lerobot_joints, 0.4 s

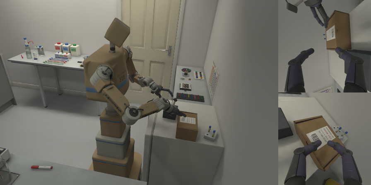R joints 54 28 -67 90 -29 -37 139, 561 -79 163, 67 43 -60, 70 -62 34, 15, tips 0 -17 146, 0 15 147. L joints 11 22 -49 120 15 -46 25, 452 59 206, 83 -45 -33, -35 3 -93, 60, tips 0 38 146, 0 -38 147. Torso joints 621. Base. Camera 444 -1260 991, -15 86 -49, 98 20 4
{"right_j1.pos": 53.6, "right_j2.pos": 27.6, "right_j3.pos": -66.6, "right_j4.pos": 90.4, "right_j5.pos": -29.1, "right_j6.pos": -37.0, "right_j7.pos": 139.3, "right_grip.pos": 12, "right_thumb_x.pos": 0.0, "right_thumb_y.pos": -16.8, "right_thumb_z.pos": 145.9, "right_index_x.pos": 0.0, "right_index_y.pos": 15.1, "right_index_z.pos": 146.5, "left_j1.pos": 11.0, "left_j2.pos": 21.6, "left_j3.pos": -49.3, "left_j4.pos": 120.4, "left_j5.pos": 15.1, "left_j6.pos": -45.6, "left_j7.pos": 25.3, "left_grip.pos": 47, "left_thumb_x.pos": 0.0, "left_thumb_y.pos": 38.5, "left_thumb_z.pos": 146.2, "left_index_x.pos": 0.0, "left_index_y.pos": -37.7, "left_index_z.pos": 146.6, "t1.pos": 621.0, "forward.pos": 0.0, "left.pos": 0.0, "turn_left.pos": 0.0}

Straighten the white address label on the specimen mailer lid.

{"right_j1.pos": 54.4, "right_j2.pos": 34.4, "right_j3.pos": -61.8, "right_j4.pos": 101.3, "right_j5.pos": -39.1, "right_j6.pos": -38.8, "right_j7.pos": 147.3, "right_grip.pos": 11, "right_thumb_x.pos": 0.0, "right_thumb_y.pos": -15.8, "right_thumb_z.pos": 145.8, "right_index_x.pos": 0.0, "right_index_y.pos": 14.4, "right_index_z.pos": 146.6, "left_j1.pos": 10.9, "left_j2.pos": 22.0, "left_j3.pos": -49.0, "left_j4.pos": 121.1, "left_j5.pos": 14.7, "left_j6.pos": -46.1, "left_j7.pos": 25.6, "left_grip.pos": 48, "left_thumb_x.pos": 0.0, "left_thumb_y.pos": 38.7, "left_thumb_z.pos": 146.2, "left_index_x.pos": 0.0, "left_index_y.pos": -37.5, "left_index_z.pos": 146.3, "t1.pos": 621.0, "forward.pos": 0.0, "left.pos": 0.0, "turn_left.pos": 0.0}
